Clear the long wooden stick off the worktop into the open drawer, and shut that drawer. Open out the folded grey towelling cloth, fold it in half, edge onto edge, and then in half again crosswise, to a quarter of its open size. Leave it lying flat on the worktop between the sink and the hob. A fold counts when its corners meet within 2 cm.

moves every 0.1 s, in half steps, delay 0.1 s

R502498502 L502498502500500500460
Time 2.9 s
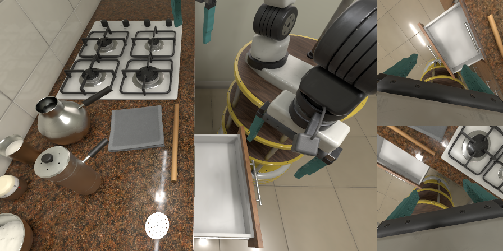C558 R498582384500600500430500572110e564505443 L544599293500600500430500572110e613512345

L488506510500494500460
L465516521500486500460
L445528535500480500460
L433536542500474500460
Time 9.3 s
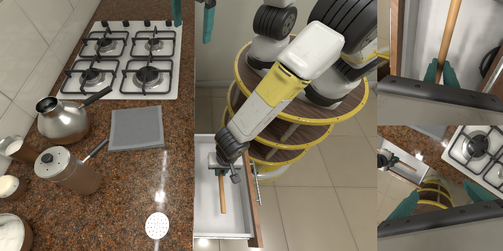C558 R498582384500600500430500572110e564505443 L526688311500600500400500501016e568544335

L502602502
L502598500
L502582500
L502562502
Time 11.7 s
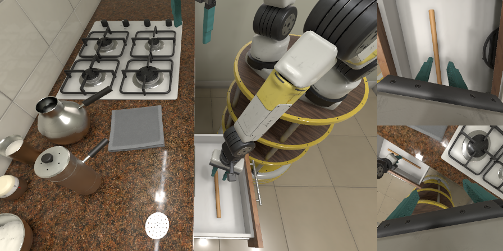C558 R498582384500600500430500572110e564505443 L525691310487599491407491536036e567546333

L540462497490534510500
L560480498490532510500
L574492500490532510500
L582498500490534510500
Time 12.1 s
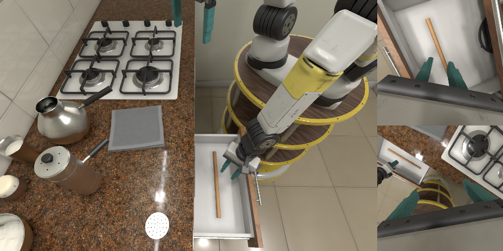C558 R498582384500600500430500572110e564505442 L535684310477596488420488559036e576536334

L584500498490534512500
L584500500490534512500
L584500500490532510500
L584500500490532510500
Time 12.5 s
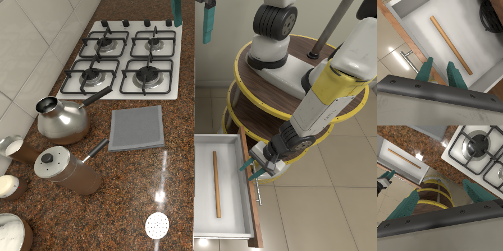C558 R498582384500600500430500572110e564505442 L553684310465593488439487578036e582534331

L584502500490534510500
L580506500490534510500
L574516502490534512500
L558542503490532512500
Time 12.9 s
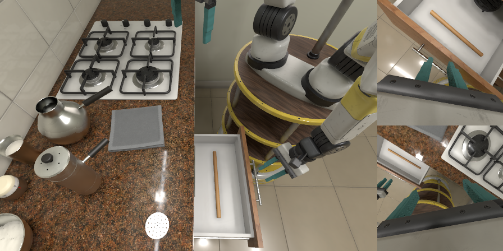C558 R498582384500600500430500572110e564505442 L571685309455589491462491592036e588536322

L540566501490532510500e482602426
L524586501492532510500e472624429
L510598502492530510500e474634437
L498600504492526508500
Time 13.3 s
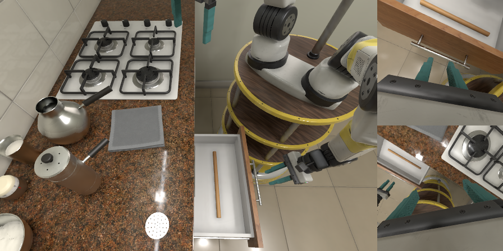C558 R498582383500600500430500572110e564505442 L578701310447585497487495599036e586557306

L488588504492522508500
L470556503494514506500
L452524503496506502500
L436504502
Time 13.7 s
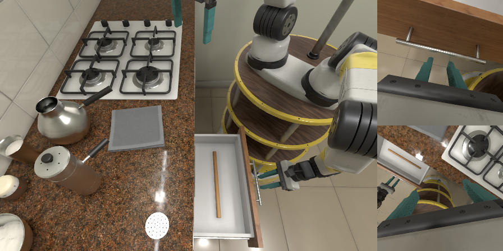C558 R498582383500600500430500572110e564505443 L573717310442582501501500600036e582580299

L428498502
L408496502e455482541
L400496501e453480543
L398494501e459482541
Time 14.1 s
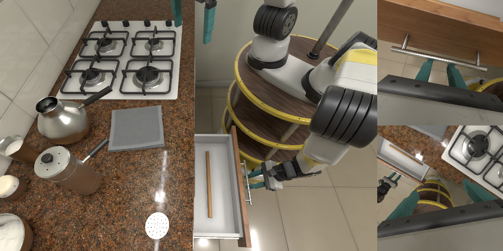C558 R498582383500600500430500572110e564505442 L557718310443582501501500600036e574577305

L398494501e465484539
L398492501e469486535
L398492503e471490533
L398492501e475494531
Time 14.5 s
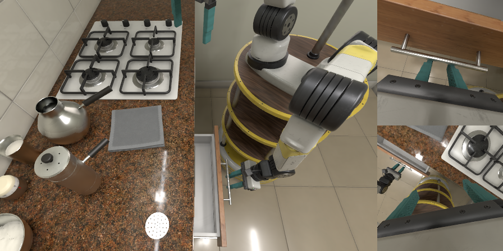C558 R498582384500600500430500572110e564505442 L536718311444583501501500600036e566575314

L398492501e477496527
L404490502e481500524
L414490502e484502518
L430490502e488504514
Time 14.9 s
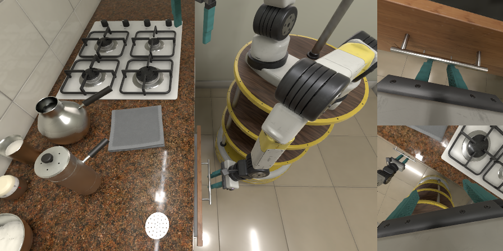C558 R498582384500600500430500572110e564505443 L515718311444583501501500600036e560574320

L444492503e492506508
L454492501e494506504
L462492501e496506504
L476492501e498504500
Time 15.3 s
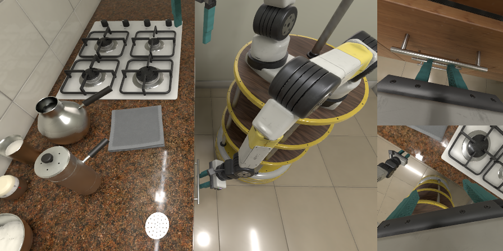C558 R498582384500600500430500572110e564505443 L504718311443582501501500600036e558575322

Le502500498
L502496498
hold
hold
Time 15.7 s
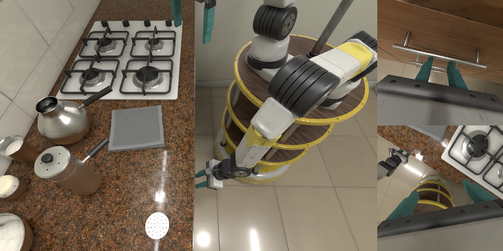C558 R498582384500600500430500572110e564505443 L502717311443582501501500600036e558575323

hold
hold
hold
hold
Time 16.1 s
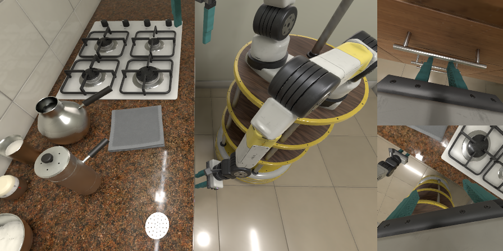C558 R498582384500600500430500572110e564505443 L502717311443582501501500600036e558575323

hold
hold
hold
hold
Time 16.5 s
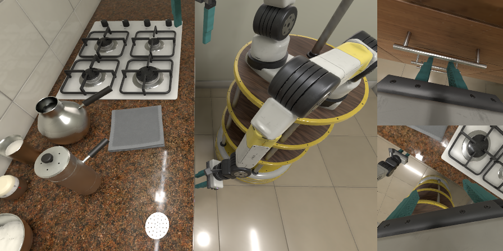C558 R498582384500600500430500572110e564505443 L502717311443582501501500600036e558575323

hold
hold
hold
hold
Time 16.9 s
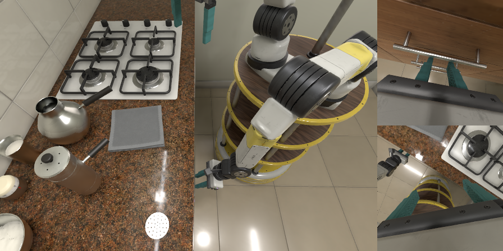C558 R498582384500600500430500572110e564505443 L502717311443582501501500600036e558575323

L530486501
L556468499
L568446500
L562428502
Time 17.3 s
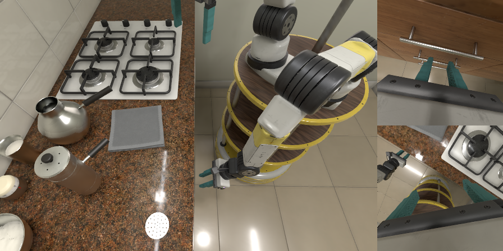C558 R498582384500600500430500572110e564505443 L509712311443582500501500600036e560571322

L540410501e544416503
L514398500e550410511
L500394502e558410513
L496394500e566414514
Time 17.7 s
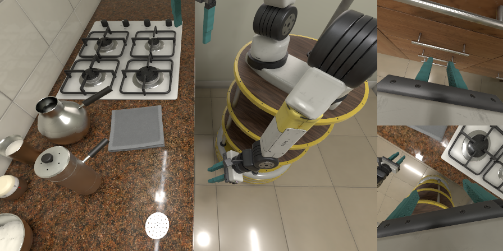C558 R498582384500600500430500572110e564505443 L516692311443582500501500600036e569553323

L496394500e572420512
L498392502e580426510
L498394502e588434504
L498396502502500500500e594446496
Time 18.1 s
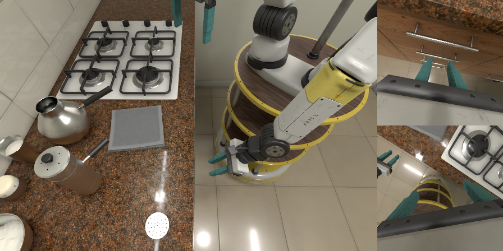C558 R498582384500600500430500572110e564505442 L515669311443582500501500600036e585535327

L498406502e582458500
L496416500e547460527
L490420502500500500511e515458558
L478414507500500500500
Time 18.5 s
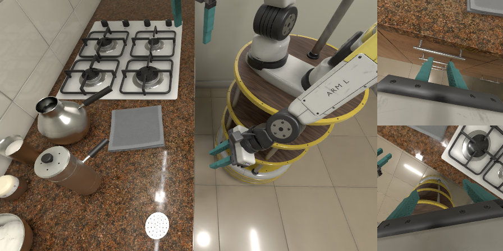C558 R498582384500600500430500572110e564505442 L514649311443582500501500600036e601523330

L458418511500498502500
L430440514500496504500
L408466518500494504500
L397484519500494506500
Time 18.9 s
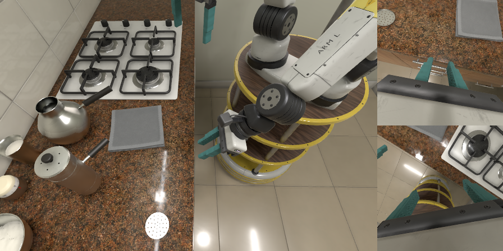C558 R498582384500600500430500572110e564505442 L502634313441581499499500600036e599517344

L397492521500494506500
L397494519500494506500
L397496519500494508500
L397496519500494508500
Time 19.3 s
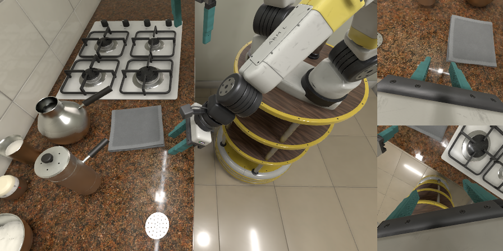C558 R498582384500600500430500572110e564505442 L479632317438579497495500600047e584522351

L398496517500492506500e431542528
L397494519500494506500e431548532
L410494516498494508500
L430496512
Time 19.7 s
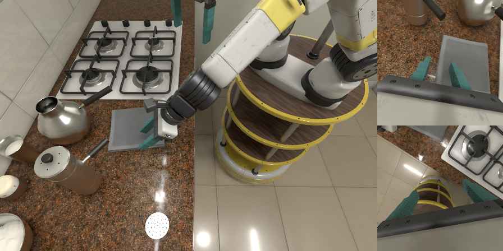C558 R498582384500600500430500572110e564505443 L456631321435576494490500600047e569531358

L456498509500496504500
L482498504
hold
hold
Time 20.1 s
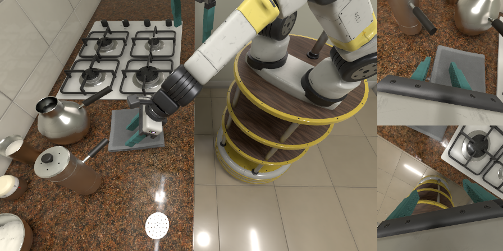C558 R498582384500600500430500572110e564505443 L447631323434575492488500599047e562537363

hold
L506518500500502502500
L508538500
L506546500500502500500
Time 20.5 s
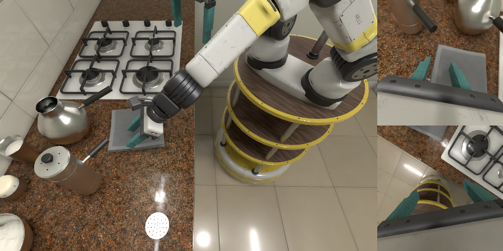C558 R498582384500600500430500572110e564505443 L448634323433574493489500599047e562537361

L506544502500502500500
L506536502
L504524502500500500490
L502510506
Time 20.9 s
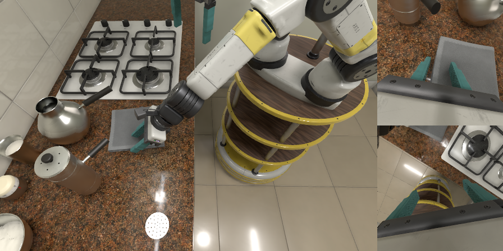C558 R498582384500600500430500572110e564505443 L448643323433574493489500599047e560540355

L502502508500500502480
L502498510
L502498510500500500490
L502498514
